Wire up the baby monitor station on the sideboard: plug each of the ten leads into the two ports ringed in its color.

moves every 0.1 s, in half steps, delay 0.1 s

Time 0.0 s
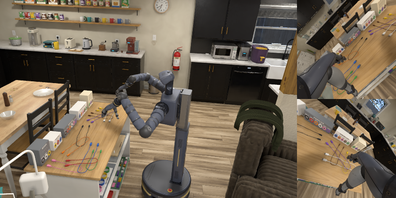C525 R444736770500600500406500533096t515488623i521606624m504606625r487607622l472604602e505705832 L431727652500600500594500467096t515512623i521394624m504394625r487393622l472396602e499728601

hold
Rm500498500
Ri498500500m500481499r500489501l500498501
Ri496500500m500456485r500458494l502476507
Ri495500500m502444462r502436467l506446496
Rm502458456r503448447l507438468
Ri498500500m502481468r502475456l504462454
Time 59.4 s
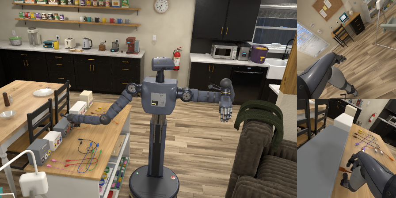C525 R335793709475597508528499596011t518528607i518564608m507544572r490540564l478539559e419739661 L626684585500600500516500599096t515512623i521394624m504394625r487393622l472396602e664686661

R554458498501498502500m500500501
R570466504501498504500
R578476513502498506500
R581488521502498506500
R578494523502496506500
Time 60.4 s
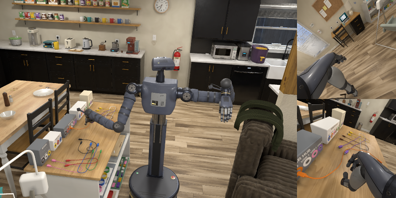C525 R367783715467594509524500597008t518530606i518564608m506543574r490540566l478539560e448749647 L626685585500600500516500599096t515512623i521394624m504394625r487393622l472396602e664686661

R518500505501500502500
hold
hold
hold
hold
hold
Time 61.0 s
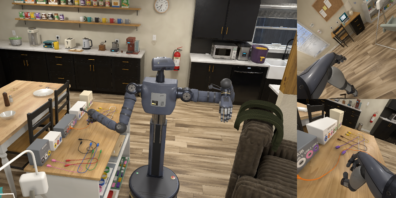C525 R371783717466593509523499597008t518530606i518564608m506543574r490540566l478539560e451750646 L626685585500600500516500599096t515512623i521394624m504394625r487393622l472396602e664686661

B495500500
B487500500
L501498504 B478500500
B469500500
B460500500
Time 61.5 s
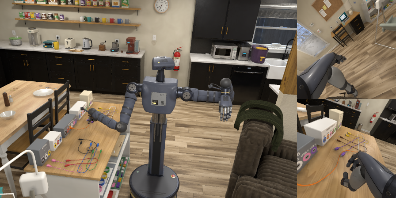C525 R372783722466593509523499597008t518530606i518564608m506543574r490540566l478539560e452750651 L627685591500600500516500599096t515512623i521394624m504394625r487393622l472396602e665686666

B452500500
B445500500
B440500500
R501500504 B436500500
B432500500
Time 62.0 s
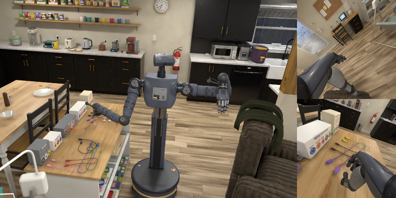C525 R377783750466593509523499597008t518530606i518564608m506543574r490540566l478539560e456750677 L632685619500600500516500599096t515512623i521394624m504394625r487393622l472396602e669686692

B429500500
B429500500
B430500500
B431500501
B434500501
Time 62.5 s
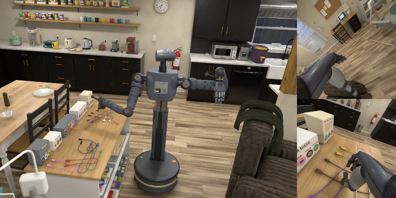C525 R383783788465593509523499597008t518530606i518564608m506543574r490540566l478539560e462750714 L638684656500600500516500599096t515512623i521394624m504394625r487393622l472396602e675686728

B438500500
B444500500
B450500500
R499500496500500500500 B457500500
B465500500
